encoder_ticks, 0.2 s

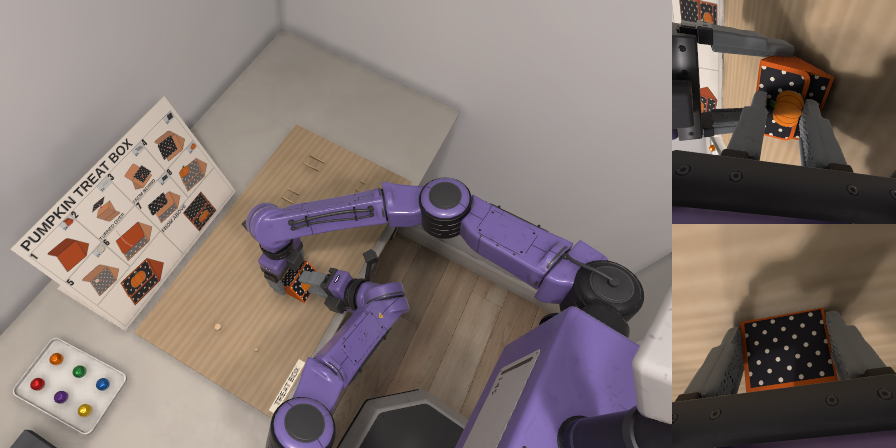R joints 78 14 83 52 -55 -103 -114, 577 -105 30, -20 -1 -98, 8 -100 0, 76. L joints 79 -8 65 82 -122 -100 -123, 521 -111 51, 81 7 -58, -58 -7 -82, 33. Torso joints 816. Base. Camera 326 221 1074, 20 -42 -88, -83 -55 8
2938,2205,2997,2645,1428,878,754,76,2941,1956,2791,2978,661,906,647,33,816,0,0,2048

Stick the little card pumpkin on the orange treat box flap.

2938,2205,2997,2645,1427,878,754,70,2946,1957,2795,2976,670,912,634,33,816,0,0,2048
